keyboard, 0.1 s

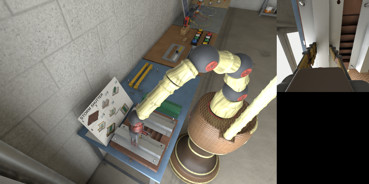R -29 930 400, 0 100 0, 48 0 88, 49. Base. Camera 1834, -2 75 66, 100 3 0

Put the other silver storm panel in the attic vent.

> f8 x10
